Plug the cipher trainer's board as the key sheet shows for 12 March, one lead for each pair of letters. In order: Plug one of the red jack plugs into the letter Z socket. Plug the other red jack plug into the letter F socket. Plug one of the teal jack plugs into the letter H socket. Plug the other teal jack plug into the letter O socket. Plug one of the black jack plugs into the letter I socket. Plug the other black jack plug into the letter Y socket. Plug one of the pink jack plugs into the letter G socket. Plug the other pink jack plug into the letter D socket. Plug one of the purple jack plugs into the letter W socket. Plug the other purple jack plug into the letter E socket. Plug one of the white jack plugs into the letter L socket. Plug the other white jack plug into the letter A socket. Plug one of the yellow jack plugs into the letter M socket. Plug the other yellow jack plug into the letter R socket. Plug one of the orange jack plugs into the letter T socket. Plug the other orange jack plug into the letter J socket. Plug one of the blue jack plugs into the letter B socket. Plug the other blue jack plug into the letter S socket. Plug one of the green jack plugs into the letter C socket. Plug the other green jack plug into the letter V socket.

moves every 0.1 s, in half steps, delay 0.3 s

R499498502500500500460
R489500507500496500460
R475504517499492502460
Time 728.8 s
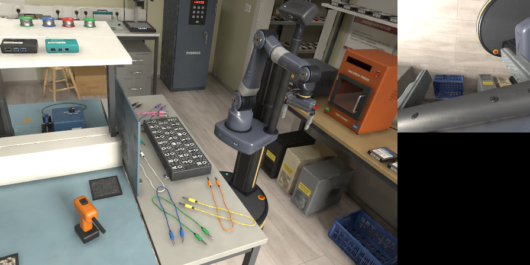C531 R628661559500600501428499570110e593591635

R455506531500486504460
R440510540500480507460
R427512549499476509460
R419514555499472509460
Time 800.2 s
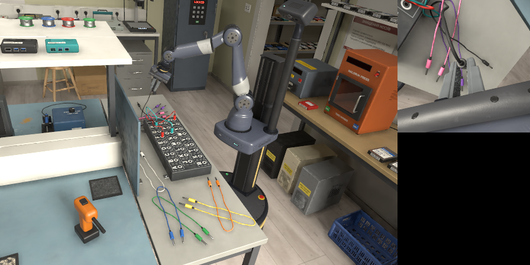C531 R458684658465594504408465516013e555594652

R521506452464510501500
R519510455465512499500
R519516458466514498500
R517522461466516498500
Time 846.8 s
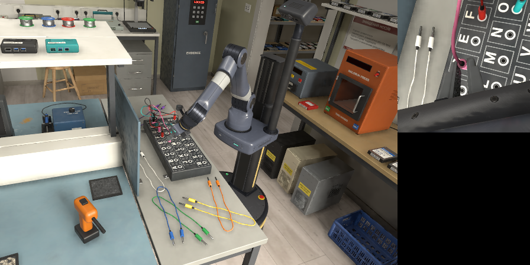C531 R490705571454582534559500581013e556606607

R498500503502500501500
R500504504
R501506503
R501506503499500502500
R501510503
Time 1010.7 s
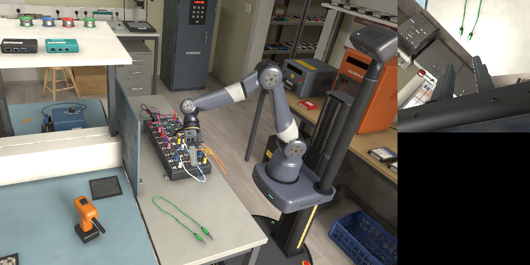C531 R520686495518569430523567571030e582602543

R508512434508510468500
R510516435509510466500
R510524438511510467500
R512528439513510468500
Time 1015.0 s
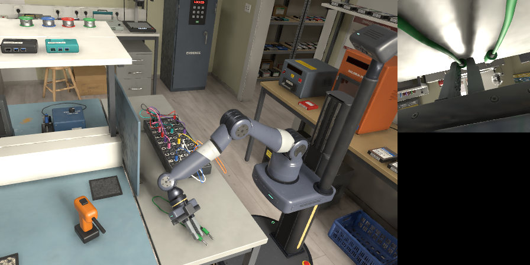C531 R530730448559557442570500571012e554642510

R501412517493500515500
R501404524491500518500
R501402536488500523500
R503406549488500528500
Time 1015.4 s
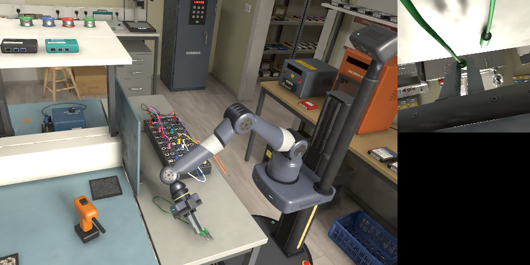C531 R530721448556559441570505571012e558634512

R501416559487500532500
R501430567488500535500
R499446570489498536500
R498456574493498538500
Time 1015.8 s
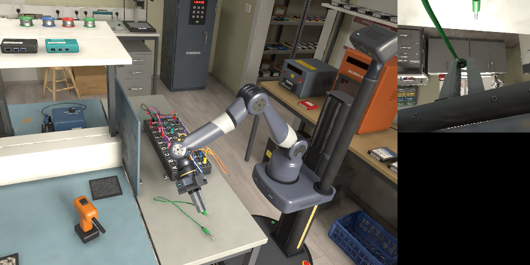C531 R530701456545563436568523570012e569616521

R498466574496500537500
R497474576496500537500
R493484576498498537500
R490490576501498536500
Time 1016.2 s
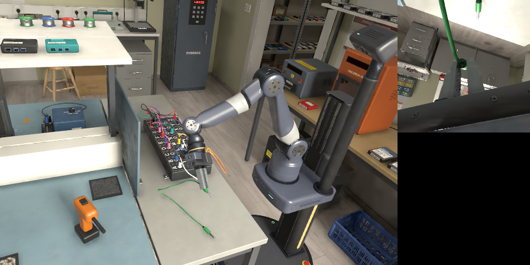C531 R530688470527568432558545568012e583603532

R490492576504498535500
R489496575506498536500
R485498573507498538500
R483500572510498537500
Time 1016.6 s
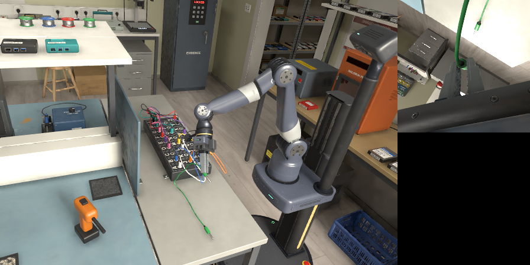C531 R529684487508572431542561567012e595596540

R482502571513496536500
R477502571514496535500
R475502567517496534500
R475502567519494533500
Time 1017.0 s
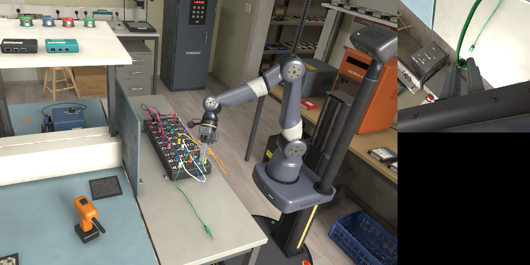C531 R526684503488575435523566571012e604592545

R472500565520492532500
R469500565520492532500
R467504564521492530500
R466506562524492526500
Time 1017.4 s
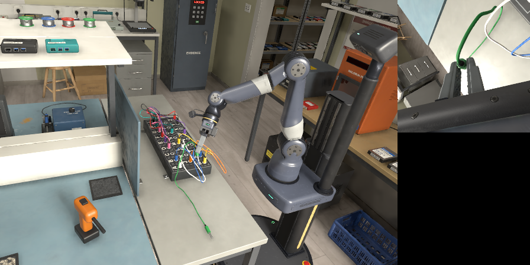C531 R522684518471577443504560580012e608591548

R464506562525490525500
R461508563526488526500
R459512562527488524500
R458518561528488522500
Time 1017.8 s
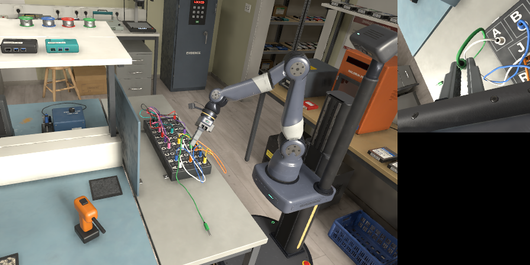C531 R516685530459578452488548587012e609591549

R458524561529488518500
R456534562530486516500
R461546556528486512500
R468558544521488504500
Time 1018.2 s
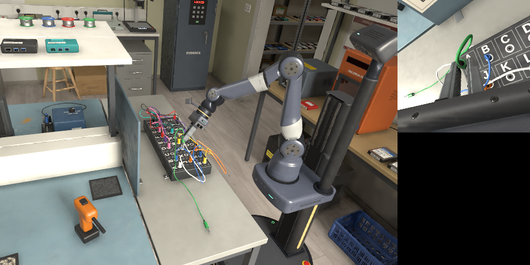C531 R506688546448578465471522593012e604593552

R479558530513492498500
R490548515507496497500
R499532506502500497500
hold
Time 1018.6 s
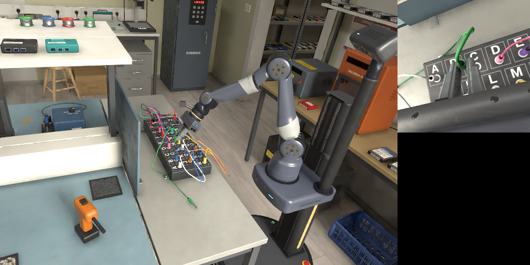C531 R499696557445579474462503592012e593597556

hold
hold
hold
hold
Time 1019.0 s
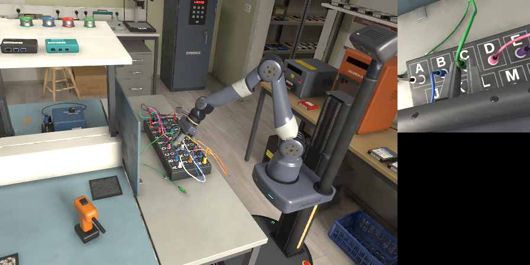C531 R496706560447582476459500591012e587600558

R501500498
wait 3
R501504498
R501508498
R500510500
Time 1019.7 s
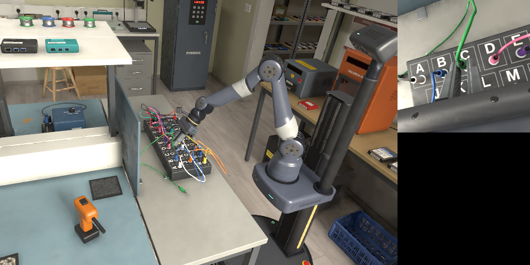C531 R496706559447582476459500591012e587600557

R500510500
R500512500
R502514501
R502514501
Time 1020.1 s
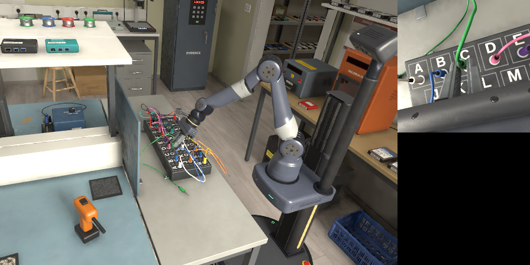C531 R496707559447582476459500591012e586600558

R502514501
hold
R501502498
hold
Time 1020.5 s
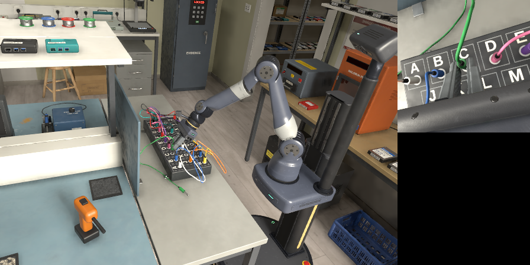C531 R496711559447582476459500591012e584601558

hold
hold
hold
hold
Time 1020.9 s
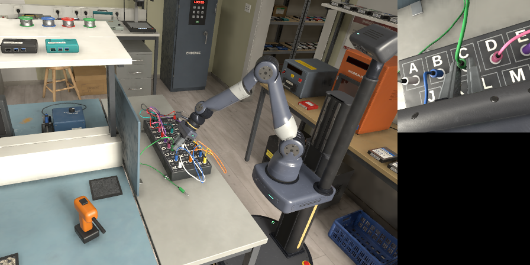C531 R496711559447582477459500591012e584602558

hold
hold
hold
R502508501
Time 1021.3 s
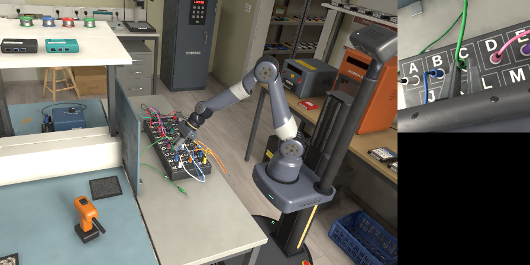C531 R496711559447582477459500591012e584602558

R502518501
R500524500
R500524500
R500526500
